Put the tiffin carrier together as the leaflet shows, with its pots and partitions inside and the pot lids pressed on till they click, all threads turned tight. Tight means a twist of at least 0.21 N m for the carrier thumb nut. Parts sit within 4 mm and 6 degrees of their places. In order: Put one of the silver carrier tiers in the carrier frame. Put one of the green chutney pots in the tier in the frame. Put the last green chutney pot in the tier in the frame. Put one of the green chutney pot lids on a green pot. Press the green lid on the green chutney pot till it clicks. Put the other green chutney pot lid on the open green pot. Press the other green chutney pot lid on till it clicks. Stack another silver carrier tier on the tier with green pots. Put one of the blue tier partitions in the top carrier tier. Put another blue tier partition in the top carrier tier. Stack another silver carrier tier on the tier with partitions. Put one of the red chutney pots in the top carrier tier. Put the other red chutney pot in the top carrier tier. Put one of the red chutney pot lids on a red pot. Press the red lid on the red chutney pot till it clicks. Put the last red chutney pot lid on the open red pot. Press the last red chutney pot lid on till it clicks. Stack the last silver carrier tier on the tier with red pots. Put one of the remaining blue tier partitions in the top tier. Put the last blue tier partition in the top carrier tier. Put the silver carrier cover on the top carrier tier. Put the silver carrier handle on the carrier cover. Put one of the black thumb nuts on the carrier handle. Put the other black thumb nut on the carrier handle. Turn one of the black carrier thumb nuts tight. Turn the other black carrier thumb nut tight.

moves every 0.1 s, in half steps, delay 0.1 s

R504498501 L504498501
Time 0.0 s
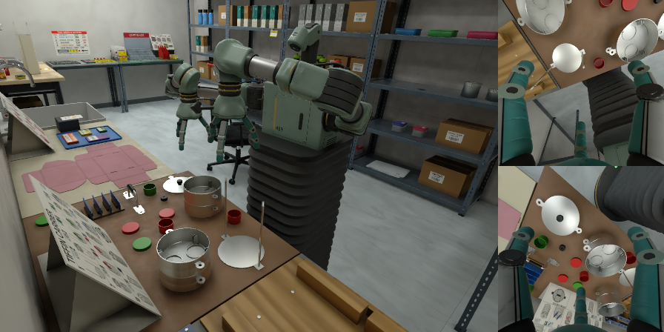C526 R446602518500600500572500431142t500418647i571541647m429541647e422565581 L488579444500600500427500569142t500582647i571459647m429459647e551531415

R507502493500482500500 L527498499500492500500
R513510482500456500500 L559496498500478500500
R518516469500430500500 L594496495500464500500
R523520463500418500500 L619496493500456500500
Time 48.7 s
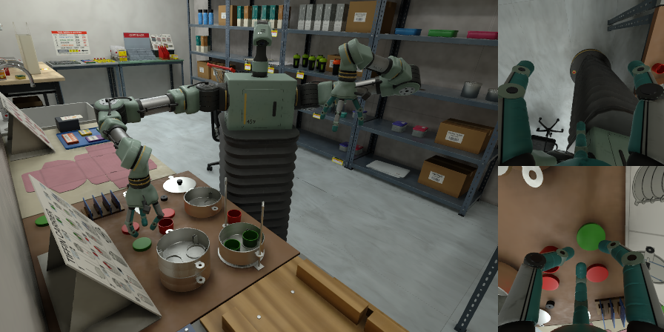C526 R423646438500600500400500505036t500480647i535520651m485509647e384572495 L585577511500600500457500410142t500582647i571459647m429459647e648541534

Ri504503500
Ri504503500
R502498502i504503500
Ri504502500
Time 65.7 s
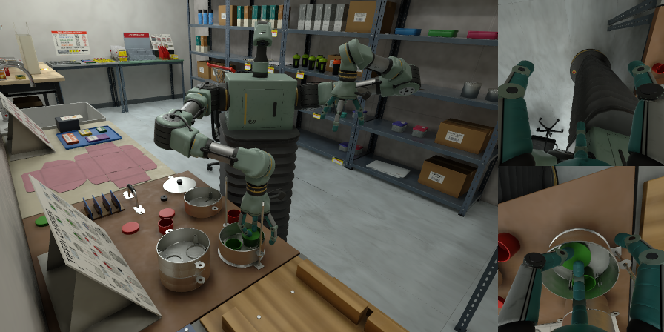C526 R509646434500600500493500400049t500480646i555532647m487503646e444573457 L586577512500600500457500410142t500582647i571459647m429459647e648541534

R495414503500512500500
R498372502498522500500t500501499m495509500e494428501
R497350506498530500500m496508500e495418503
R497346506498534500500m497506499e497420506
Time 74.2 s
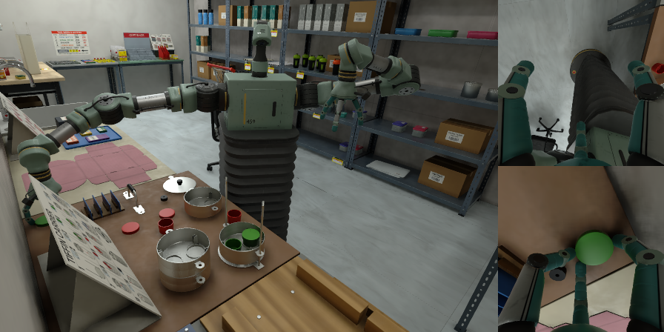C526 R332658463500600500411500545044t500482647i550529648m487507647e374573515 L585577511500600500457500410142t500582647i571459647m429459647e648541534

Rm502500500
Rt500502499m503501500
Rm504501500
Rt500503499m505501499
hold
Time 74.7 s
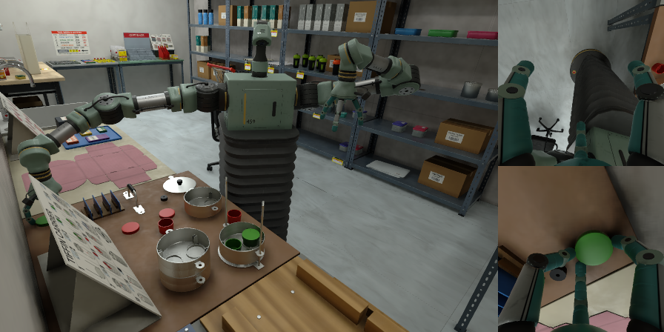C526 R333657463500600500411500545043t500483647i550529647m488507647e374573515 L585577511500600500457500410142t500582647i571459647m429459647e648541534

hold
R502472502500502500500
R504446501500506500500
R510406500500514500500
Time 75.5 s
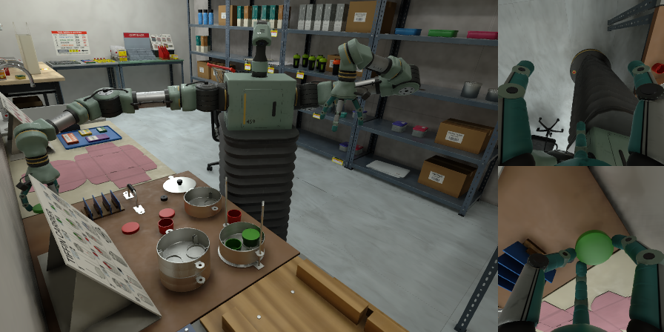C526 R337639462500600499416500555043t500483646i551529647m488507647e371568524 L585577511500600500457500410142t500582647i571459647m429459647e648541534

R629450472500526500500
R641476470502526500500
R646490469502526498500
R648496470500526498500
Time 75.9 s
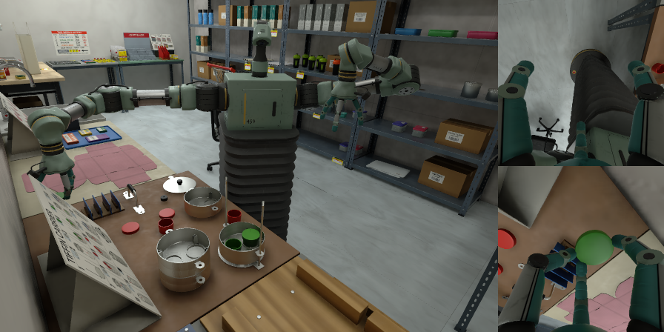C526 R357631457499600500425500566043t500483646i551529647m488507647e370567526 L585577511500600500457500410142t500582647i571459647m429459647e648541534

R648496470500526498500
R645496471500526500500
R645498471500526500500
R645498471500526500500
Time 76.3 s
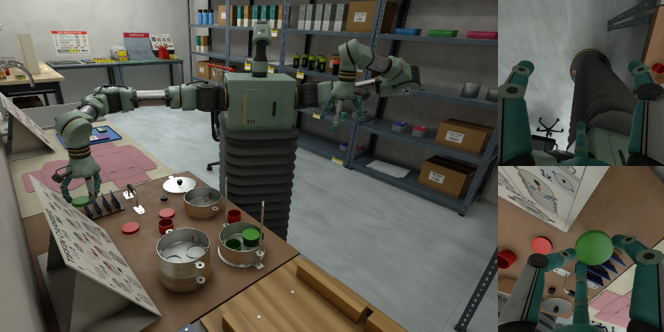C526 R381631452499600500436499576043t500483646i551529647m488507647e372567520 L585577511500600500457500410142t500582647i571459647m429459647e648541534

R648498470498526498500e525494429 Le500502498
R648496470500526498500
R646496469500526498500
R645496471500526500500
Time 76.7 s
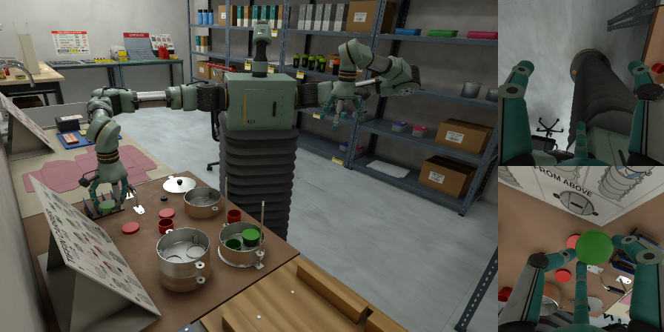C526 R404631446500600500447500585043t500483646i551529647m488507647e376566508 L585577511500600500457500410142t500582647i571459647m429459647e648541534

R645498471500526500500
R645496471498526500500
R645498471500526498500
R646496469498526498500
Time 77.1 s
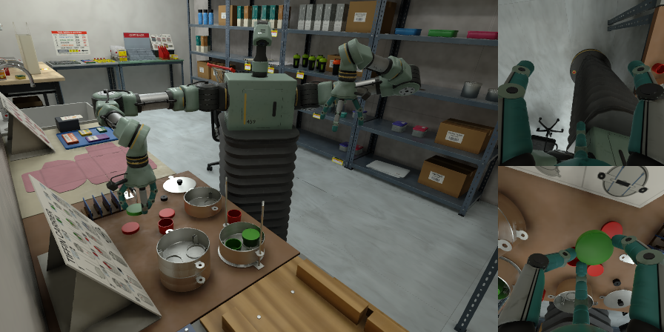C526 R428631441499600500460500592043t500483646i551529647m488507647e385567493 L585577511500600500457500410142t500582647i571459647m429459647e648541534

R646498469500526498500
R646498469500526500500
R645498471500526500500
R645496471498524500500
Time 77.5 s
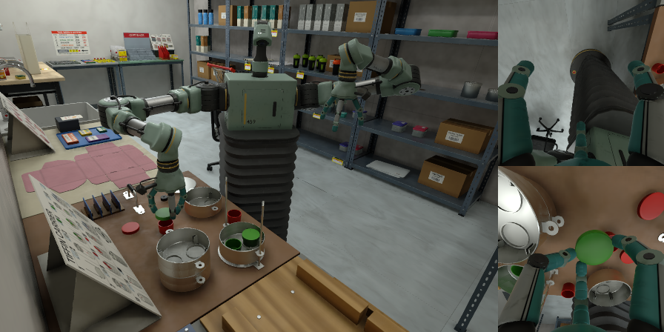C526 R452631435500600500474500597043t500483646i551529647m488507647e399568478 L586577511500600500457500410142t500582647i571459647m429459647e648541534

R645496471498524500500
R646496469498524498500
R643498471500526498500
R644502469500526498500
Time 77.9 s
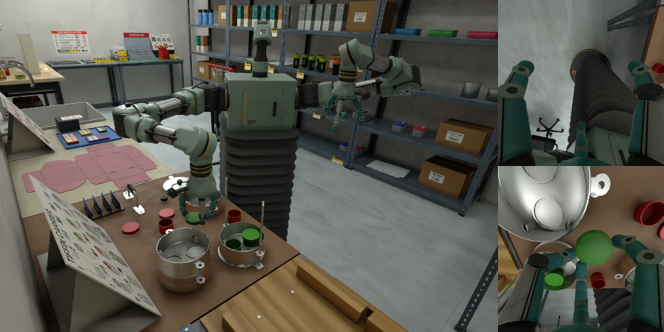C526 R475631430500600500488500599043t500483646i551529647m488507647e417570465 L586577511500600500457500410142t500582647i571459647m429459647e648541534

R641508470500526500500
R627526474498524500500
R603538482498522500500
R563536489
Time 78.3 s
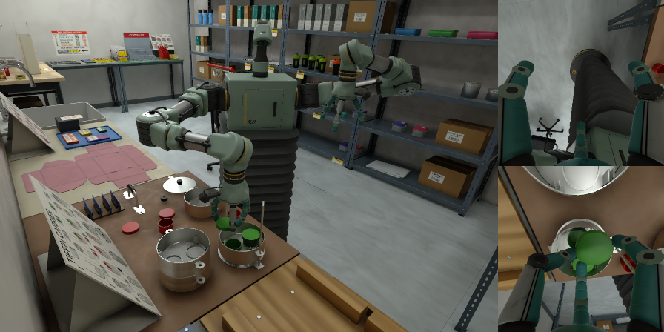C526 R498633425500600501502499600043t500483646i551529647m488507647e437573458 L586577511500600500457500410142t500582647i571459647m429459647e648541534

hold
hold
R498498502
hold
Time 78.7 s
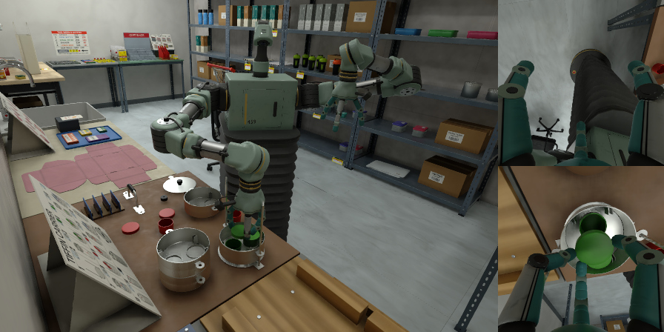C526 R504637424500600500507500600043t500483646i551529647m488507647e441575457 L586577511500600500457500410142t500582647i571459647m429459647e648541534

hold
hold
hold
R495498503
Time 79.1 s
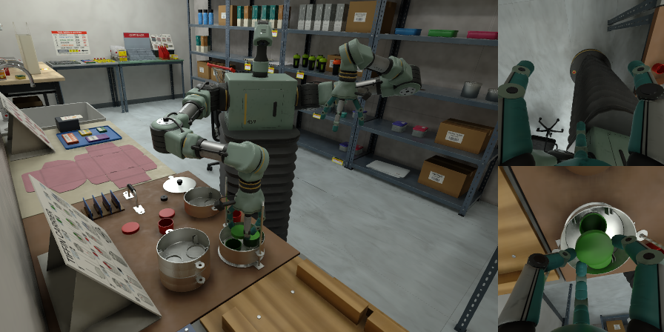C526 R504637424500600500507500600043t500483646i551529647m488507647e441575457 L586577511500600500457500410142t500582647i571459647m429459647e648541534

R493498503
hold
hold
R498498502
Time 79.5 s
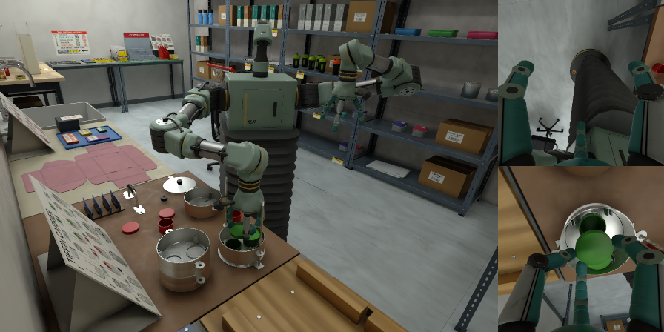C526 R503637424500600500507500600043t500483646i551529647m488507647e441576458 L586577511500600500457500410142t500582647i571459647m429459647e648541534

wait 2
R484502497490502508500
R472510495483502513500
R470524495483502515500
R480536498
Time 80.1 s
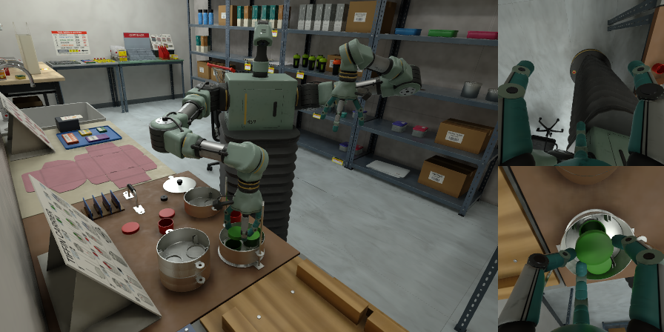C526 R500639423495600493507507599043t500483646i551529647m488507647e440575458 L586577511500600500457500410142t500582647i571459647m429459647e648541534

R492542501495500503500
R498538502
R498524500
R496512497
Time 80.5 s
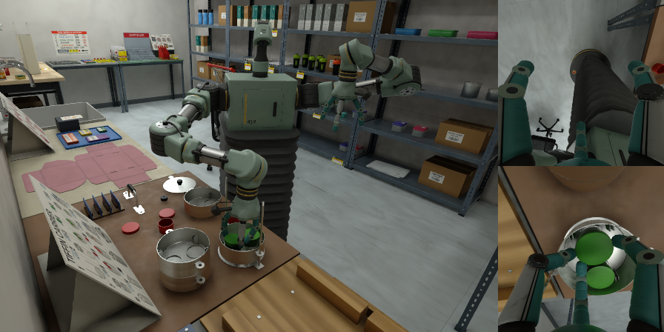C526 R499646422493599492507509599043t500483646i551529647m488507647e440579458 L586577511500600500457500410142t500582647i571459647m429459647e648541534

R495504495505500495500
R494502497510500492500
R494504499512500488500
R496506501512500490500
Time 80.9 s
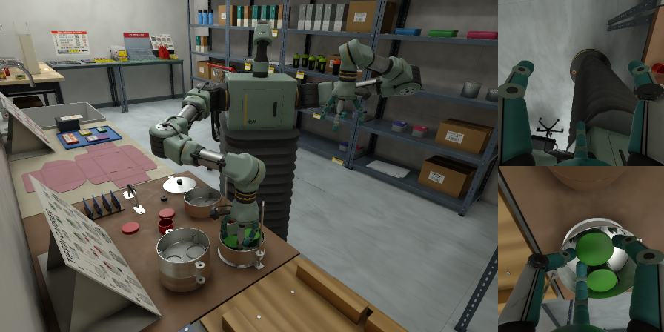C526 R499646422497600496507505600043t500484646i551529647m489508647e439580458 L586577511500600500457500410142t500582647i571459647m429459647e648541534

R498504502509500494500
hold
R500500502
hold
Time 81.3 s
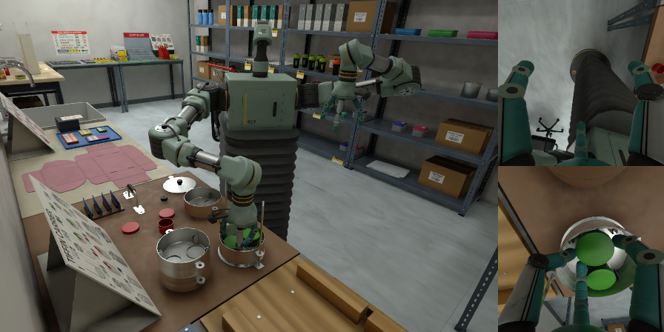C526 R499647422499600500508500600043t500483647i551529647m489507647e439581459 L586577511500600500457500410142t500582647i571459647m429459647e648541534

hold
R498480502
R498460502
R498442502
R501442504
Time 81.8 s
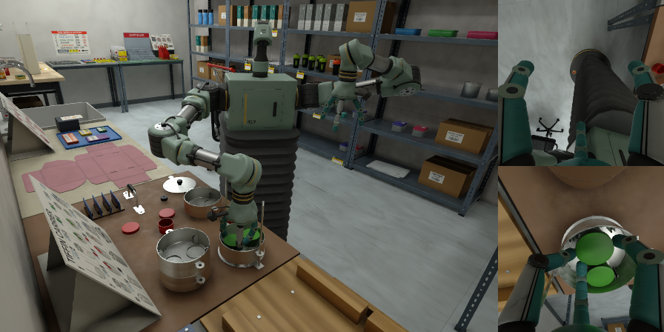C526 R499643422499600500508500600043t500483646i551529647m489507647e439578458 L586577511500600500457500410142t500582647i571459647m429459647e648541534

R518456513500500498500
R533476520
R533490518
hold
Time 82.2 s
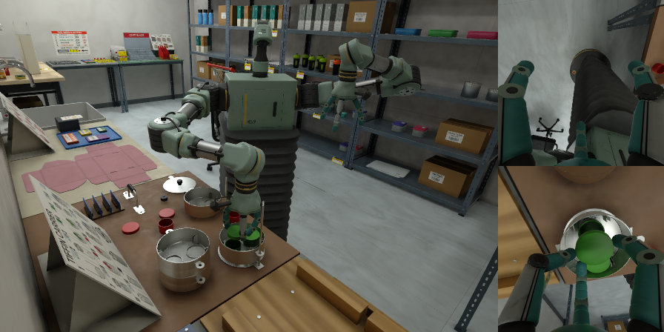C526 R503638424500600500508500600043t500483646i551529647m489507647e441575458 L586577511500600500457500410142t500582647i571459647m429459647e648541534

hold
hold
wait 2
R488500500489500502500
R478502498479498504500
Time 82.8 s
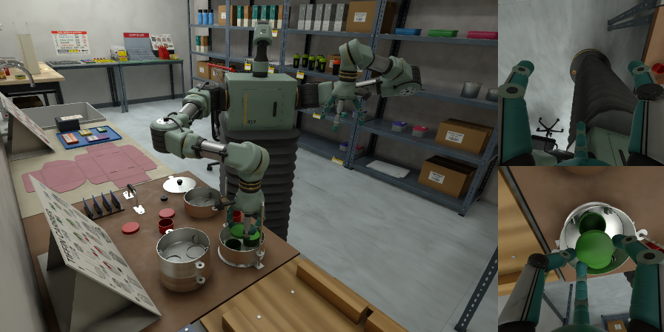C526 R504638424500600500508500600043t500483646i551529647m489507647e441575457 L586577511500600500457500410142t500582647i571459647m429459647e648541534

R472508497474498508500
R472512497477498506500
R482522499485500505500
R490530500491500503500
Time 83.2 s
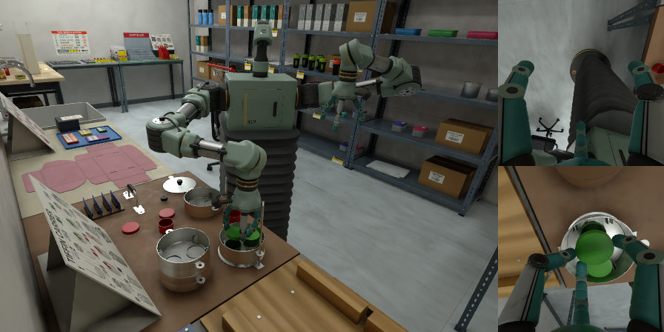C526 R500639423497599487506513599043t500483646i551529647m489507647e437576458 L586577511500600500457500410142t500582647i571459647m429459647e648541534

R498534502
R498532502
R496522499
R494512497500500498500
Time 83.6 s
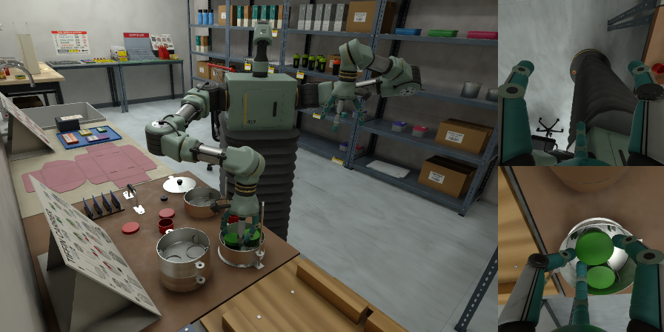C526 R499645423496599485506515599043t500483646i551529647m489507647e437579459 L586577511500600500457500410142t500582647i571459647m429459647e648541534

R494504497505500495500
R494504497510500492500
R496504499512500490500
R496504499512500490500
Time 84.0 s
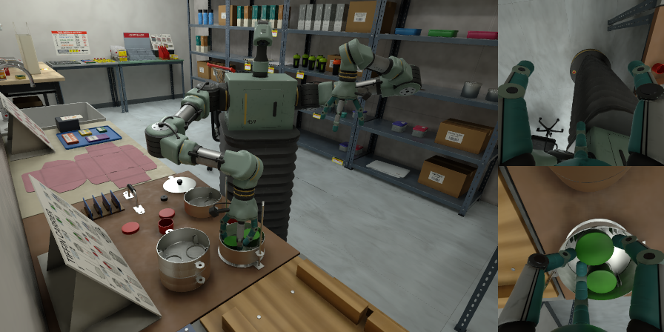C526 R499646422498599488507512599043t500483646i551529647m489507647e436581459 L586577511500600500457500410142t500582647i571459647m429459647e648541534

R498502502
R498500502505500495500
hold
hold
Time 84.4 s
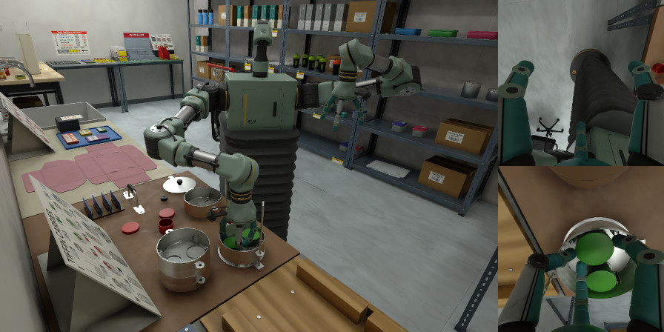C526 R499647422502600493507507599043t500483646i551529647m489507647e435582460 L586577511500600500457500410142t500582647i571459647m429459647e648541534

hold
Rt500496500i505503500m497502500
Rt500497499i506503499
Rt500497499i507504499
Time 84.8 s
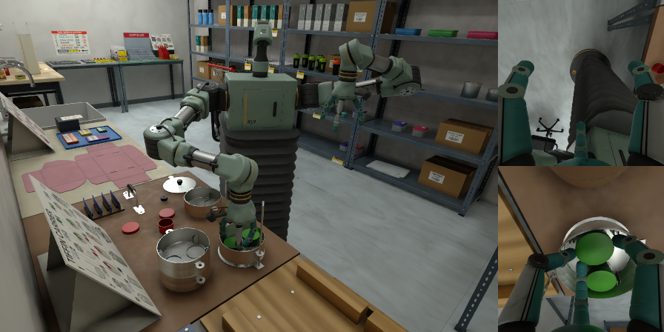C526 R499647422503600493507507600046t500482646i553530648m488508647e435582460 L586577511500600500457500410142t500582647i571459647m429459647e648541534

Rt500498500i507504499m497502500
Ri505503499m499501500
Rt500500501
Ri503502500
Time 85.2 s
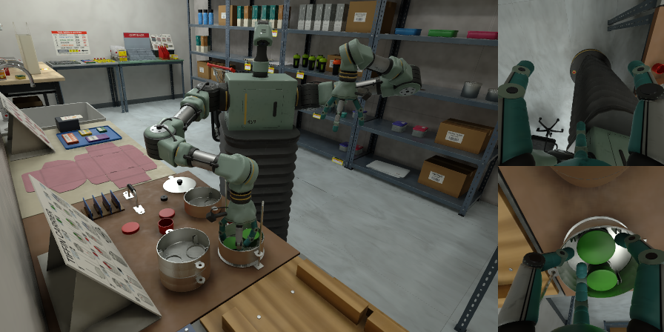C526 R499647422502600493507507600051t500480647i555532647m485509647e435582460 L586577511500600500457500410142t500582647i571459647m429459647e648541534

Ri501502500m500499500
Ri500501500
Ri499501500
Ri498500501
Ri499500500
Rt500499500i500499500m499500500
hold
R500484502i501500499
R500460502
R497444504
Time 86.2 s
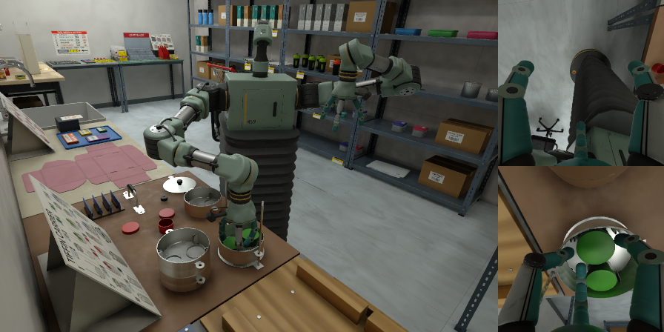C526 R499646422502600493507507600052t500479647i554531647m484509647e435581460 L586577511500600500457500410142t500582647i571459647m429459647e648541534

R493442505502500500500
R482456511506500503500
R462476520509500504500
R453496526511500504500
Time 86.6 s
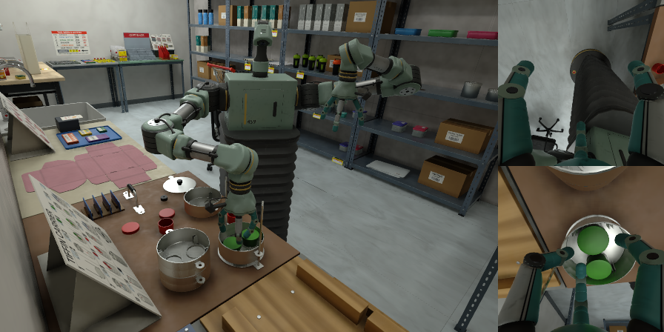C526 R497638423502600494507506600052t500479647i555532647m484509647e433576459 L586577511500600500457500410142t500582647i571459647m429459647e648541534

R457514523509500504500
R475526516508500501500
R488536508
R495544503
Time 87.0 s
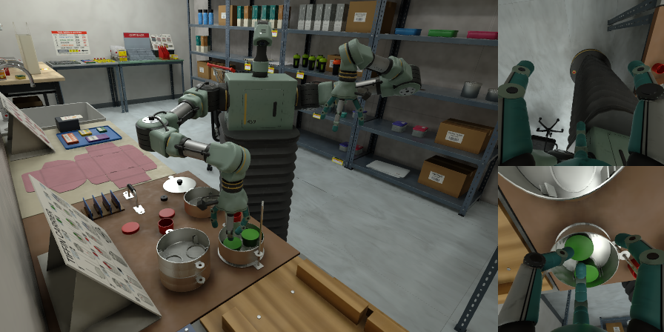C526 R491641426500600500507500600052t500479647i555532647m484509647e430577461 L586577511500600500457500410142t500582647i571459647m429459647e648541534

R498548502
R500540502
Rm499501500
Rm496500501
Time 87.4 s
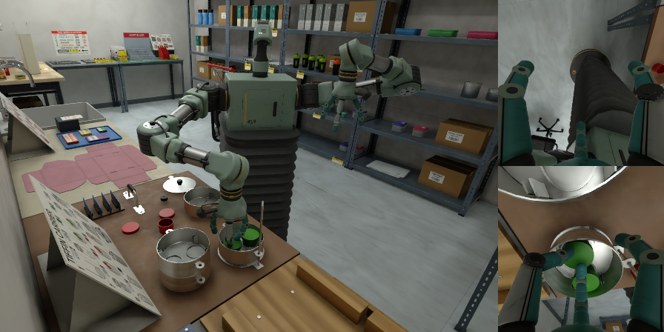C526 R491646426501600500507500600051t500480646i555532647m485510646e430580461 L586577512500600500457500410142t500582647i571459647m429459647e648541534

Rt500498501m494500501
R497520504502500502500t500497502m492500502
R497520504t500496503m491500504
Rt500494504m491498504
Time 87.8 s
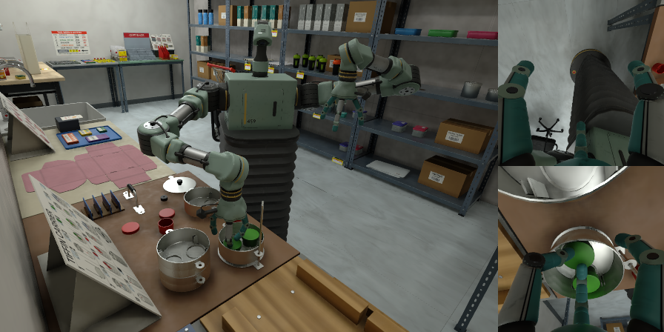C526 R491646426501600499507501600051t500480645i555532647m485510645e430580461 L586577512500600500457500410142t500582647i571459647m429459647e648541534

R497516506t500493505m491496504
R497492504
R495464503
R486426500t500499498m501503500
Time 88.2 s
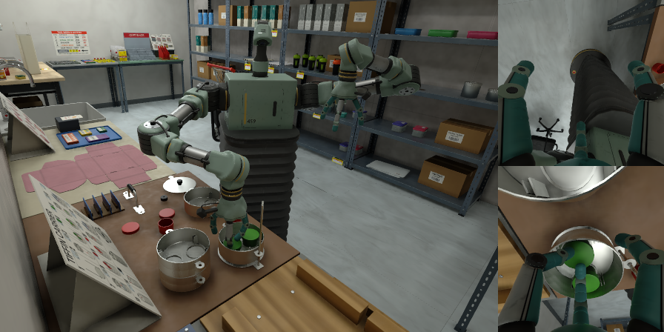C526 R491645426500600499507501600054t500479649i555532647m481506647e430579461 L586577512500600500457500410142t500582647i571459647m429459647e648541534

R474388497502498500500t500503495m506505498
R456370498t500504496m505503498
R440370495500496500500t500501499
R426378493500496500500t500500501m500499500
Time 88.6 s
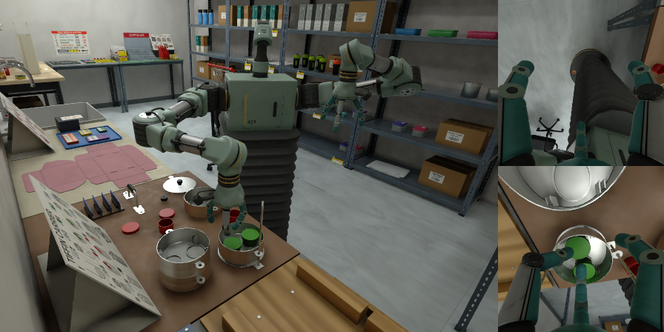C526 R487629425500600500506500600053t500479645i555532647m484510646e425567462 L586577511500600500457500410142t500582647i571459647m429459647e648541534

R417384487500496500500
R413388485500496500500
R411390484502496500500
R417396487500496500500
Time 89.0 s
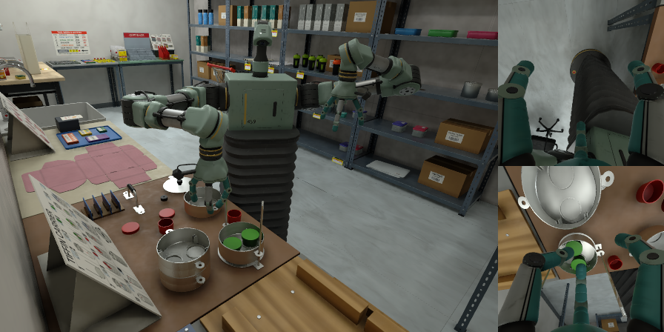C526 R474610423500600499504501600053t500479646i555532647m484510647e417555466 L586577511500600500457500410142t500582647i571459647m429459647e648541534

R426408491500496500500
R450436495
hold
R492488501
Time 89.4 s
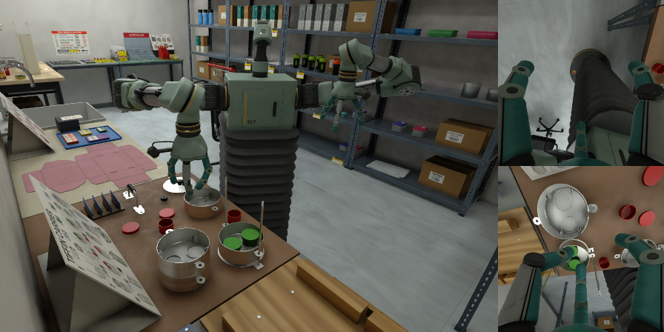C526 R463597421500600499502501600053t500479646i555532647m484510647e413548470 L586577511500600500457500410142t500582647i571459647m429459647e648541534

hold
hold
hold
hold
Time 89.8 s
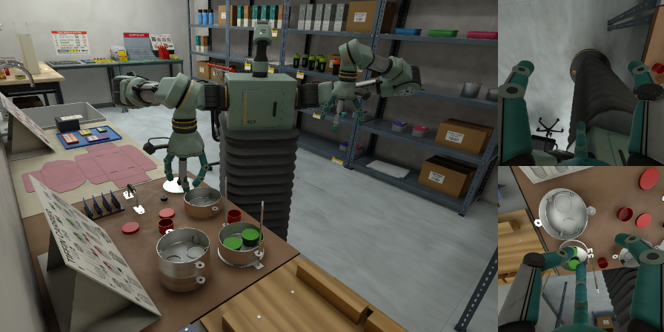C526 R462596421500600500502500600053t500479646i555532647m484510647e413548470 L586577511500600500457500410142t500582647i571459647m429459647e648541534

hold
R499498504
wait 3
B501502494
B503505484
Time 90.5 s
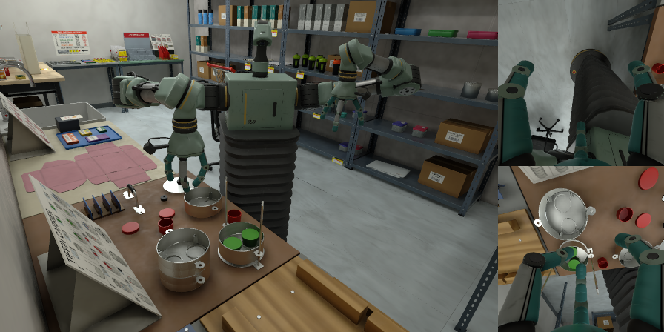C526 R462596421500600500502500600053t500479646i555532647m484510647e412548471 L586577511500600500457500410142t500582647i571459647m429459647e648541533

B505508471
B507511460
B510514448
R502498502 B512517438
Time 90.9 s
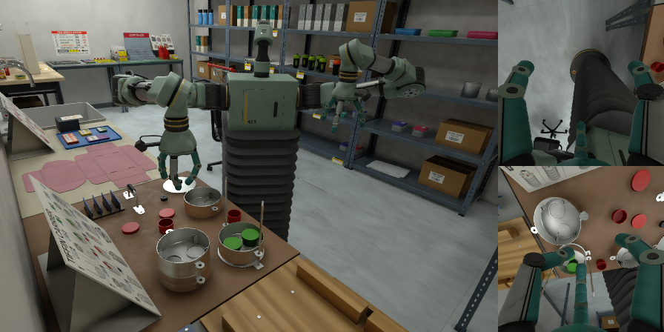C526 R454596424500600500510500599053t500479646i555532647m484510647e408548479 L584577504500600500449500414142t500582647i571459647m429459647e648541518

B514519430
B514521423
B516522418
B516523415
